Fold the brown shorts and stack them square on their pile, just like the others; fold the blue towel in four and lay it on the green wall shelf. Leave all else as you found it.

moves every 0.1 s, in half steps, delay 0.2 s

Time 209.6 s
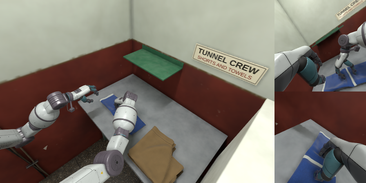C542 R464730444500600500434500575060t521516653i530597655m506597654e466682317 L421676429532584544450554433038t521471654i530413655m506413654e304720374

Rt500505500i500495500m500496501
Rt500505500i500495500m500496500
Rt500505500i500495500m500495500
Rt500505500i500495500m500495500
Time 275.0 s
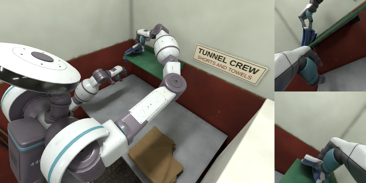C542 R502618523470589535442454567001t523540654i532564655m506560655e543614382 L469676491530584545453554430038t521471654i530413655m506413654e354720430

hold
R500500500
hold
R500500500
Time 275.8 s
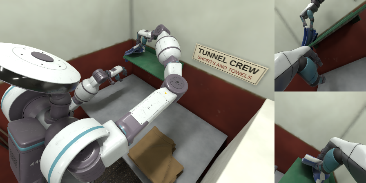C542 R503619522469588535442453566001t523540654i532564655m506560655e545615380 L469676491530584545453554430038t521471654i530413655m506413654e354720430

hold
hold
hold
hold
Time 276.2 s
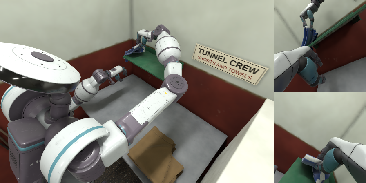C542 R503619522469588535442453566001t523540654i532564655m506560655e545615380 L469676491530584545453554430038t521471654i530413655m506413654e354720430

hold
hold
R497494502
R493490507
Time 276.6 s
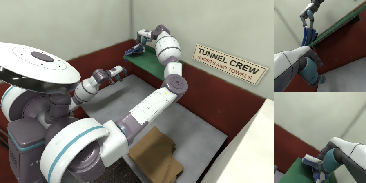C542 R503619522469588535442453566001t523540654i532564655m506560655e545615380 L469676491530584545453554430038t521471654i530413655m506413654e354720430

R490486510
R488486511
R486484512
R485484513500502500500
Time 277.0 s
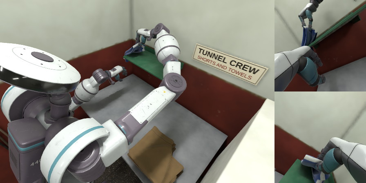C542 R501617523469588535442453566001t523540654i532564655m506560655e543614382 L469676491530584545453554430038t521471654i530413655m506413654e354720430

R483484517
R481484518
R478484521
R476486522
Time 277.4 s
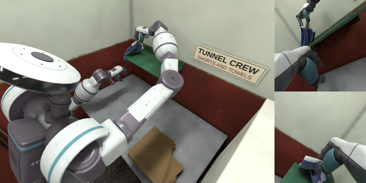C542 R498613527469588535442453567001t523540654i532564655m506560655e540611385 L469676491530584545453554430038t521471654i530413655m506413654e354720430

R474488523502502499500e477482519
R473490524e475482520
R471488525e471486521
R472492527e466490524
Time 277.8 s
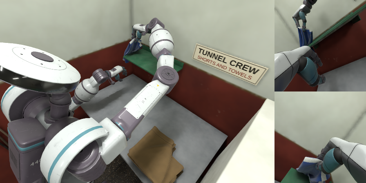C542 R493611531470589535442453567001t523541654i532564655m506560655e534609389 L469676491530584545453554430038t521471654i530413655m506413654e354720430

R471494528500502500500
R471494528
R472496527e465488520
R471496525e467476516
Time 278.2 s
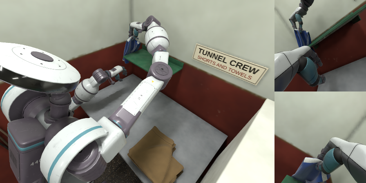C542 R487609537470589536443453568001t523541654i532564655m506560655e527606394 L469676491530584545453554430038t521471654i530413655m506413654e354720430

R473498524e467472516
R474500523e466478514
R478500521500502500500
R481502518
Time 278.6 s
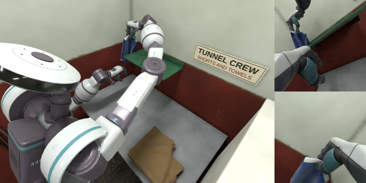C542 R481609542470589536443453568001t523541654i532564655m506560655e520602398 L469676491530584545453554430038t521471654i530413655m506413654e355720430

R488510511
R498518504499500498500
R503526500
R500532500498498497500
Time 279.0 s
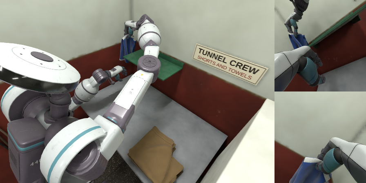C542 R478610545470589536444454568001t523541654i532564655m506560655e514601401 L469676491530584545453554430038t521471654i530413655m506413654e354720430

R498536501497498495500
R498538501495498496500
R498540501495498496500
R500542500495498496500e495510503
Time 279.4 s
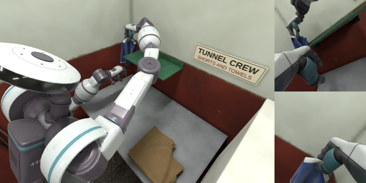C542 R478616545472590534442456569001t523540654i532564655m506560655e514603402 L469676491530584545453554430038t521471654i530413655m506413654e354720430

R500540500495498496500e493508505
R500538500495498496500e492510503
R497536500495498496500
R500534500
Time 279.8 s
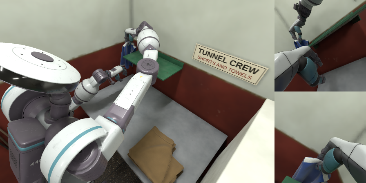C542 R478626545474592530440461570001t523540654i532563655m506560655e513606403 L469676491530584545453554430038t521471654i530413655m506413654e354720430

R500530500498498497500
R503524500498498497500
R500512500
hold
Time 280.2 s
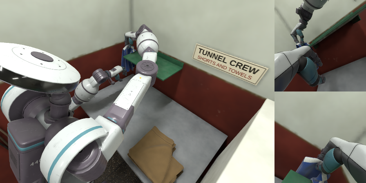C542 R478632545476593528439463570001t523540654i532563655m506560654e512609404 L469676491530584545453554430038t521471654i530413655m506413654e354720430

hold
hold
R500500500
hold
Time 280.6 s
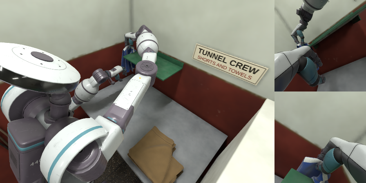C542 R478634545476593527438464570001t523540654i532563655m506560654e511609404 L469676491530584545453554430038t521471654i530413655m506413654e354720430

hold
hold
hold
hold
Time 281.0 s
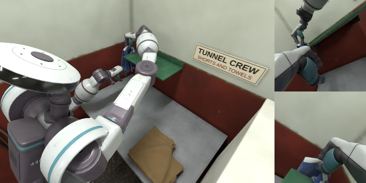C542 R478634545476593527438464570001t523540654i532563655m506560654e511609404 L469676491530584545453554430038t521471654i530413655m506413654e354720430

hold
hold
hold
hold
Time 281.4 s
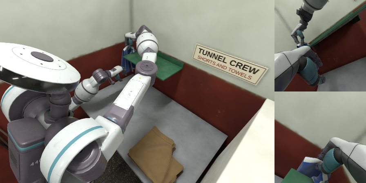C542 R478634545476593527438464570001t523540654i532563655m506560654e511609404 L469676491530584545453554430038t521471654i530413655m506413654e354720430

hold
hold
hold
hold
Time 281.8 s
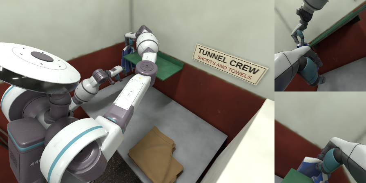C542 R478634545476593527438464570001t523540654i532563655m506560654e511609404 L469676491530584545453554430038t521471654i530413655m506413654e354720430

hold
hold
hold
hold
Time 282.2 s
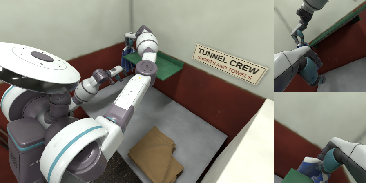C542 R478634545476593527438464570001t523540654i532563655m506560654e511609404 L469676491530584545453554430038t521471654i530413655m506413654e354720430

R496500498
R494500495499498498500
R490500492
R487498492499498498500
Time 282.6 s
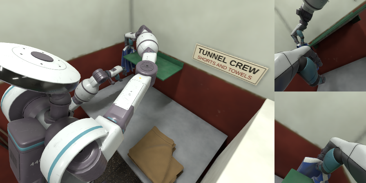C542 R478634545476593527438464570001t523540654i532563655m506560654e512609404 L469676491530584545453554430038t521471654i530413655m506413654e354720430

R487498492497498500500
R488498494497496500500
R487500495499496498500
R485502496499496498500
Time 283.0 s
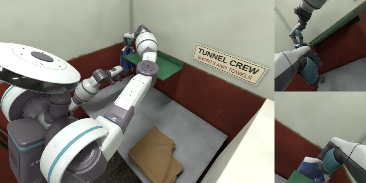C542 R475634544477594525437466569001t523540654i532563655m506560654e513609403 L469676491530584545453554430038t521471654i530413655m506413654e354720430

R484500499498496497500
R486498500
R485498503498498497500
R485500503497496500500
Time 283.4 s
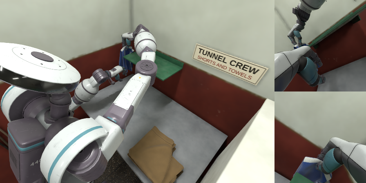C542 R473634543477594524434467568001t523540654i532563655m506560654e511609404 L469676491530584545453554430038t521471654i530413655m506413654e354720430

R485500506497496500500
R489500508499498498500
R489498508498498497500
R491498509498498497500
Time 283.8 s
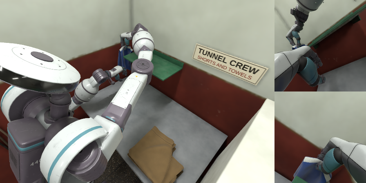C542 R469634544478595522433469567001t523540654i532563655m506560654e506608406 L469676491530584545453554430038t521471654i530413655m506413654e354720430

R490498507499498498500
R492500506499498498500
hold
hold
